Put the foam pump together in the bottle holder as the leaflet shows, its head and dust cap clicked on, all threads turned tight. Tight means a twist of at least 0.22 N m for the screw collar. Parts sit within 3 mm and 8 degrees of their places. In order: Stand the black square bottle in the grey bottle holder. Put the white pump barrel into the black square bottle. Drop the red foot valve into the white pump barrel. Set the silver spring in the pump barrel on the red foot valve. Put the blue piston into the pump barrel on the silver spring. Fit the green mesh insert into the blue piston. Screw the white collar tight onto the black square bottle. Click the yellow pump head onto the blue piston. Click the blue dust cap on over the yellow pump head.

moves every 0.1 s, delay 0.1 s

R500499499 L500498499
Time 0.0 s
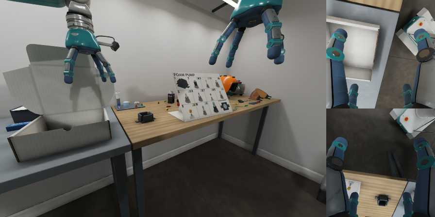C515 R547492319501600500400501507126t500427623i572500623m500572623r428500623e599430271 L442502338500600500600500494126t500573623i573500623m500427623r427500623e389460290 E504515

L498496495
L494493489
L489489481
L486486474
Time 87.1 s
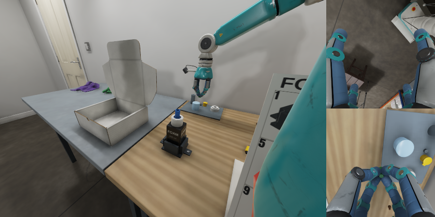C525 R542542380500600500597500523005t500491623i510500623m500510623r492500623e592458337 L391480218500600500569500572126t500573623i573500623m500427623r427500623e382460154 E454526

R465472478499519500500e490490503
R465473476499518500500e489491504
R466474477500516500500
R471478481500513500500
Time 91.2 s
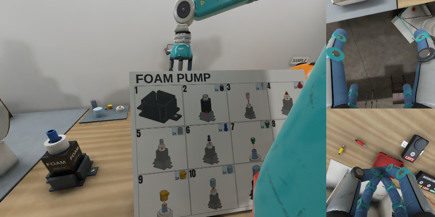C525 R516524366500600500599500485005t500491623i510500623m500510623r492500623e582454341 L391481218500600500569500572126t500573623i573500623m500427623r427500623e381460155 E454526

Rm501491495
Rm501491495 B500500500 E508498
Rm501491495 E531493
Rm501491495 E560486
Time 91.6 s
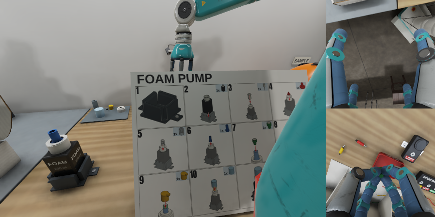C525 R522524365500600500598500482005t500491623i510500623m500510623r492500623e587454338 L391481223500600500572500569126t500573623i573500623m500427623r427500623e379460159 E456525

Rm501491495 E578482
Rm501491495 E575482
Rm501491495 E552488
Rm501491495
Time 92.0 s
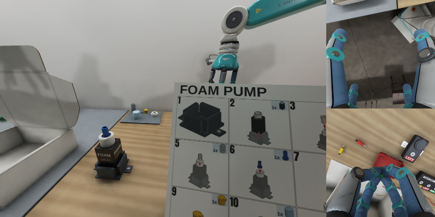C520 R562526352500600500588500453005t500491623i510500623m500510623r492500623e616455307 L394482255500600500589500545126t500573623i573500623m500427623r427500623e364462198 E474521

Rm501491495
Rm501491495
Rm501491495
Rm501491495
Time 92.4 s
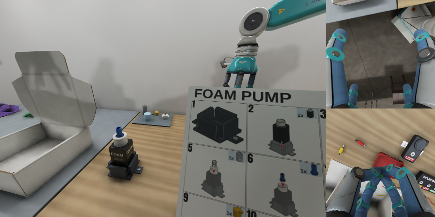C520 R566526350500600500586500450005t500491623i510500623m500510623r492500623e619456302 L395483259500600500591500541126t500573623i573500623m500427623r427500623e363462203 E476521

Rm501491495
R500497499m501491495 L502499500t500496500i496500500m500504500r504500500
R498489498499500502500m502491495 L507500505501500496500t500488500i488500500m500512500r512500500e501497502
R493481497498500505500m502491495 L514503512503499492500t500488500i488500500m500512500r512500500e501496501
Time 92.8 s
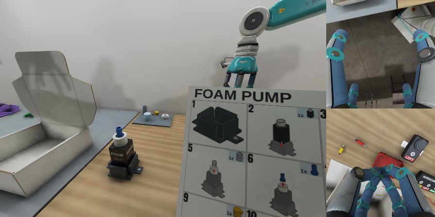C520 R566525349499600499586501450005t500491623i510500623m500510623r492500623e619455302 L397483260502600501591498541122t500568624i568500624m500432624r432500624e363461204 E476521

R483475493496500509500m502491495 L522505518505498486500t500490500i489500500m500511500r511500500e501496501
R472473488494500513500m502491495 L527507524507498481500t500494500i489500500m500511500r511500500e500503503
R461476485493500517500m502491495 L528508526509498477500t500495500i489500500m500511500r511500500e499511504
R454481482491499519500m502491495 L529509526509498475500t500495500i489500500m500511500r511500500e497522504
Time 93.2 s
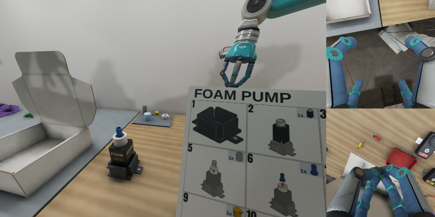C520 R557515346484598493585510449005t500491623i510500623m500510623r492500623e619454301 L406486269523597509587475542099t500557624i555500624m500445624r445500624e363461205 E476521

R451483481490499522500m502491495 L528508526509498474500t500494500i489500500m500511500r511500500e497528505
R452485481490500523500m502491495e499503503 L526508525509498474500t500493500i489500500m500511500r511500500e498531503
R452485481489500524500m502491495 L526509524509498474500t500492500i488500500m500512500r512500500
R451485481489500525500m502491495 L525509523510498475500t500491500i488500500m500512500r512500500
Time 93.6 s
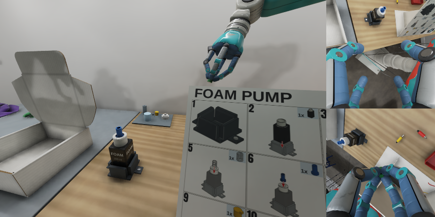C520 R535509338454586480579530447005t500491623i510500623m500510623r492500623e616454304 L419489280557579522569439539079t500550624i542500624m500458624r458500624e362472206 E476521

R451486481488500526500m502491495 L525509523510498475500t500491500i488500500m500512500r512500500
R452486481488500525500m502491495 L527508523509498474500t500489500i487500500m500513500r513500500
R451487481489500525500m502491495 L529507523509497474500t500488500i488500500m500512500r512500500
R451488480489500525500m502491495 L530506522509497475500t500487499i494500499m500506499r506500499
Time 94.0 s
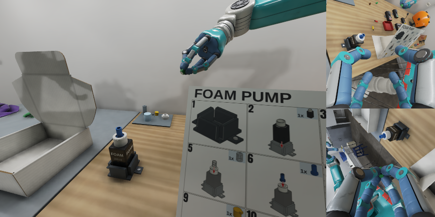C520 R509502329424555466562549439005t500491623i510500623m500510623r492500623e612462310 L432493292583544534535411529049t500536624i526500624m500474624r474500624e364493210 E476521

R451488480489500524500m502491495 L534506522509498475500t500487499i495500499m500505499r505500499
R451489480490500523500i490499495m502491495e478532518 L538505523509498475500t500495498i491500497m500509497r509500497
R451491480491500521500i490499495m502491495 L538503521507498479500t500488495i477500490m500523490r523500490
R452492480492500519500i490499495m502491495 L534501516505498485500t500498500i499500500m500501500r501500500
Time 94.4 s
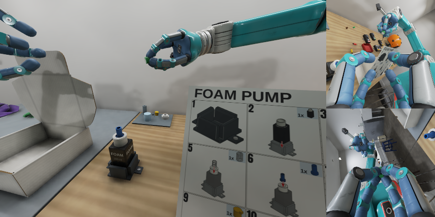C520 R487497320411521460544557431005t500491623i510500623m500510623r492500623e603475317 L448495302591508540501402518025t500523621i515500620m500485620r485500620e374513217 E476521

R457494481493500516500i490499495m502491495 L528500511503499492500t500491498i491500496m500509496r509500496
R464496483495501512500i490499495m502491495 L521500508t500503503i512500505m500488505r488500505
R472497487497501507500i490499495m502491495r507499497 L511499504t500502502
R480498490i490499495m502491495 L504499500500500500500
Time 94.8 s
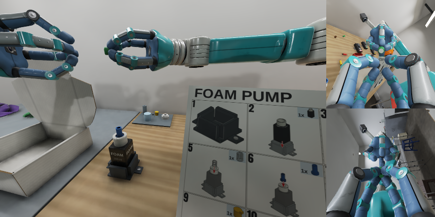C520 R472495313409502459534558426005t500491623i510500623m500510623r492500623e593488321 L457495307591500541494401515021t500520622i515500621m500485621r485500621e379518222 E476521

R490499494500500501500i490499495m502491495
Ri490499495m502491495r508499496
Ri490499495m502491495r508499496
Ri490499495m502491495r508499496
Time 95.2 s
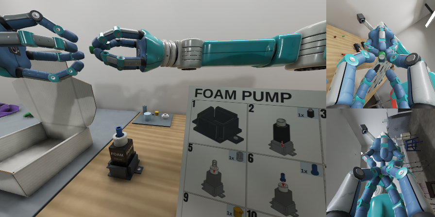C520 R468495312409500459533559426005t500491623i510500623m500510623r492500624e588491322 L457495307591500541493401515030t500522623i522500623m500478623r478500623e379518223 E476521

Ri490499495m502491495r508499496 L501498500t500496500i496500500m500504500r504500500
Ri490499495m502491495r508499496 L505496503t500495500i495500500m500505500r505500500
Ri490499495m502491495r508499496 L509495505t500495500i495500500m500505500r505500500
Ri490499495m502491495r508499496 L512496506t500495500i494500500m500506500r506500500
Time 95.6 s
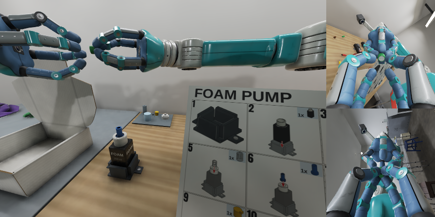C520 R468495312409500459533559426005t500491623i510500623m500510623r492500624e588491322 L459494308591500541493401515022t500518623i518500623m500482623r482500623e380517225 E476521

Ri490499495m502491495r508499496 L512497505t500495500i494500500m500506500r506500500
Ri490499495m502491495r508499496 L510498503t500495500i494500500m500506500r506500500
Ri490499495m502490495r508499496 L507498502t500495500i494500500m500506500r506500500
Ri490499495m502490495r508499496 L504499500t500498500i499500500
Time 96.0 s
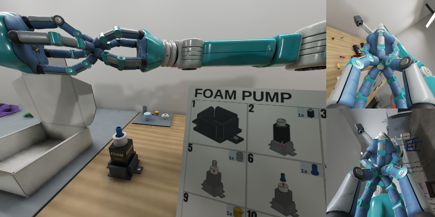C520 R468495312409500459533559426005t500491623i510500623m500510623r492500624e588491322 L463494310591500541493401515012t500513623i513500624m500487624r487500624e381517228 E476521

Ri490499495m502491495r508499496 Lt500497498i494500496m500506496r506500496
Ri490499495m502491495r508499496 Lt500494496i488500493m500512493r511500493
Ri490499495m502491495r508499496 Lt500493496r511500493
R499498498i491499495m502491495r508499496 Lm500511494
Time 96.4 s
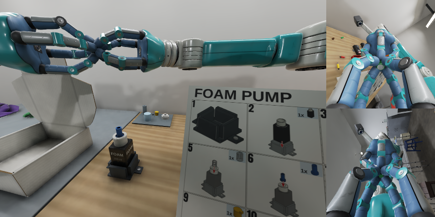C520 R468495312409500459533559426005t500491623i510500623m500509623r492500624e589491322 L463494310591500541493401515010t500512623i512500623m500488623r488500623e381517228 E476521

Ri491499495m502491495r508499496 Lt500494497i489500495
Rt500504498i493499497m501493496r506499497
R499498498499500500500t500501499i498500499m500498499r502500499
Rt500499500i501500500m500501500r499500500
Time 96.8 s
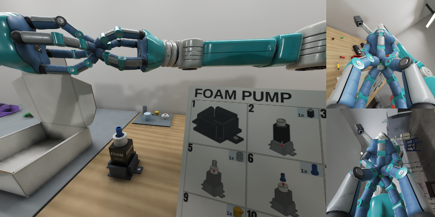C520 R468495312409500459533558426005t500491623i510500623m500510623r491500624e589491322 L463494310591500541493401515010t500512623i512500623m500488623r488500623e381517228 E476521

R499498498499500499500t500498500i502500500m500502500r498500500
R500498499t500497500i504500500m500504500r496500500 L500499498
R508498502t500496500i505500500m500505500r495500500 L493499495
R517499507502499501500t500490500i513500500m500513500r486500499 L487501493500500501500
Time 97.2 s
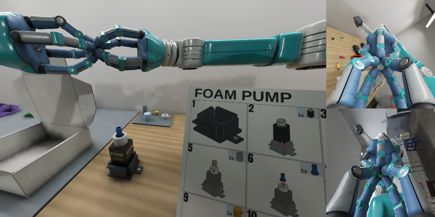C520 R469495312409500459534557425011t500488623i512500623m500512623r489500624e589490322 L463494310591500541493401515010t500512623i512500623m500488623r488500623e381517228 E476521

R529499511506497498500i510500500m500509500r489500499 L486506494497500508500t500495497i491500495m500509495r508500496
R537500515509495495500i507500500r493500500 L491512497493500517500t500496498i493500496m500507496r507500497
R544502519512492491500e523468493 L499516501490500522500
R547504520516490489500t500499500 L506517504490500523500
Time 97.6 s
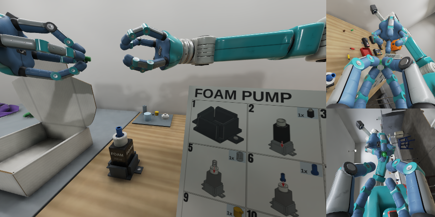C520 R485496319412512453543563435029t500479623i522500623m500521623r478500623e599482319 L458500308589523540514404524011t500512623i512500623m500488623r488500623e375506227 E476521

R548505520518489487500 L509515505490500523500
R547507519519489486500 L509514505489500524500
R545508518520488486500 L509514505489500524500
R543508517520488486500 L509513505489500524500
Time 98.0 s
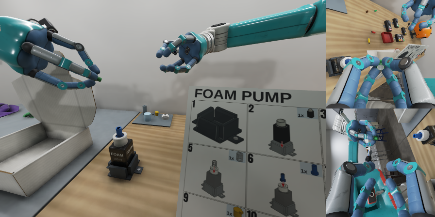C520 R505500328426542448564567463030t500479623i522500623m500522623r478500623e605471316 L461508311575557533545419538011t500512623i512500623m500488623r488500623e376488238 E476521

R541508517520488485500 L509513505490500524500
R540508516520488485500 L509513505490500524500
R540509515520488486500e504485495 L509514505489500524500
R540509515519488486500e505485494 L510514506490500523500
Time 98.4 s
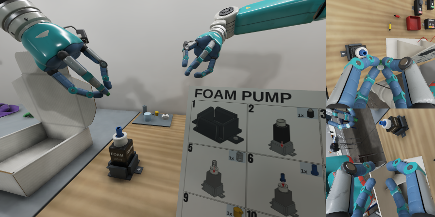C520 R522504334445568452580559491030t500479623i522500623m500522623r478500623e607466314 L464514313553582523567443548011t500512623i512500623m500488623r488500623e384477248 E476521

R540509515519488486500 L511515506490500523500
R540510515520488486500 L510516505490500524500
R542511515520488485500 L510518505490501524500
R544510516519488485500 L509520505490500522500
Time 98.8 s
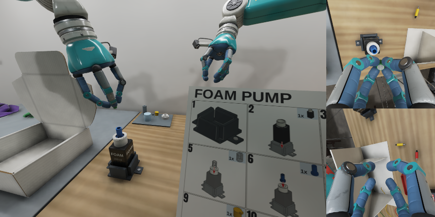C520 R540510342469589467590539521030t500479623i522500623m500522623r478500623e610461311 L467522316521597509581478554011t500512623i512500623m500488623r488500623e401469260 E476521

R545511517519489486500 L506519503493500516500
R545511517518490488500 L503516501496500509500
R540509515515491490500 L501509499499500504500
R534507513512493491500
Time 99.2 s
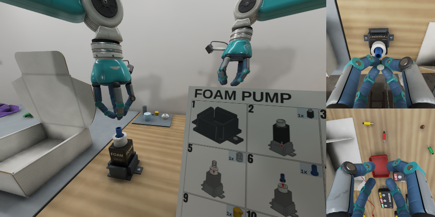C520 R562516351493599491589510545030t500479623i522500623m500522623r478500623e617459305 L469530317500600499583500556011t500512623i512500623m500488623r488500623e417469267 E476521

R527505510508495494500
R519504507505497496500 L500498500500500500500
R510502503503499498500
hold
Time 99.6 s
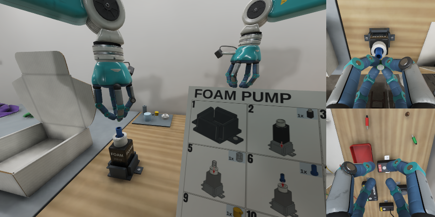C520 R571518354500600500587500550030t500479623i522500623m500522623r478500623e620459302 L469530317500600499583501556011t500512623i512500623m500488623r488500623e417468267 E476521

R500498499
hold
hold
hold
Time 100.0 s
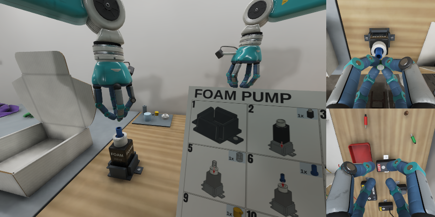C520 R571518354500600500587500550030t500479623i522500623m500522623r478500623e620459302 L469530317500600499583501555011t500512623i512500623m500488623r488500623e417468267 E476521

hold
hold
hold
L498507498
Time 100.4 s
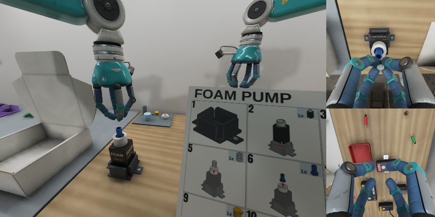C520 R571518354500600500587500549030t500479623i522500623m500522623r478500623e620459302 L469530317500600499583501555011t500512623i512500623m500488623r488500623e417468267 E476521

L496513498
L497510498
hold
hold
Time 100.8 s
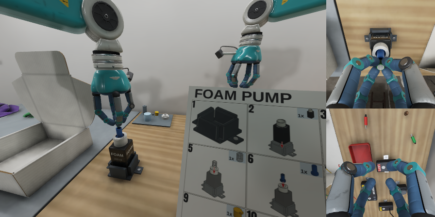C520 R571518354500600500587500550030t500479623i522500623m500522623r478500623e620459302 L468535316500600499583501555011t500512623i512500623m500488623r488500623e416471267 E476521

hold
L500499500
R500499499 L500500500
L500501499
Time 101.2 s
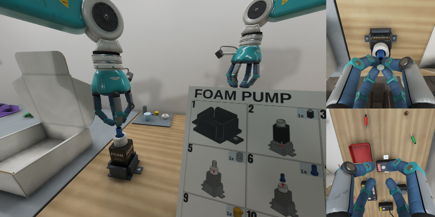C520 R571518354500600500587500549030t500479623i522500623m500522623r478500623e620459302 L468535316500600499583501555011t500512623i512500623m500488623r488500623e416471267 E476521

L500501499
L500502499
L501504499
L501505499i493501497m500506497r507501496
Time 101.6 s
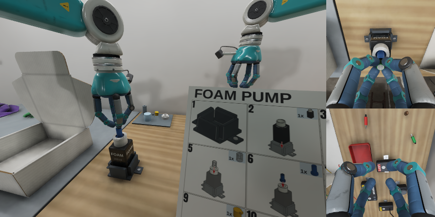C520 R571518354500600500587500550030t500479623i522500623m500522623r478500623e620459302 L468536316500600499583501555011t500512623i512500623m500488623r488500623e416472267 E476521

L500505500
hold
hold
hold
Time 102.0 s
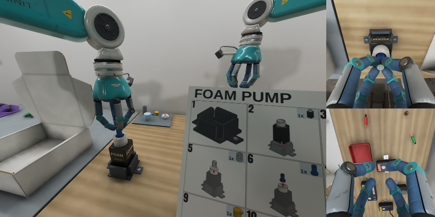C520 R571518354500600500587500550030t500479623i522500623m500522623r478500623e620459302 L468538317500600499583501555011t500512623i512500623m500488623r488500623e417473267 E476521

L501499499t500498499i496500499m500503499r504500499
L501499499500499500500t500499500i499500500m500501500r501500500
L500499499500498500500t500502500i501500500m500499500r499500500
L500497499t500503500i503500500m500497500r497500500
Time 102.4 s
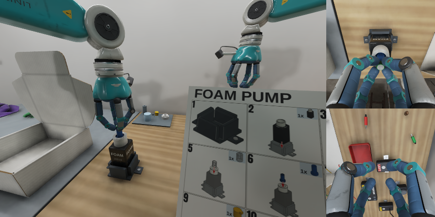C520 R571518354500600500587500550030t500479623i522500623m500522623r478500623e620459302 L468538317500600499582501557013t500513623i513500624m500487624r487500623e417473267 E476521

L500490499500500500500t500504499i504500499m500496499r496500499
L499482498500502500500t500507500i508500500m500492500r492500500
L492474494t500506500i507500500m500493500
L483471489
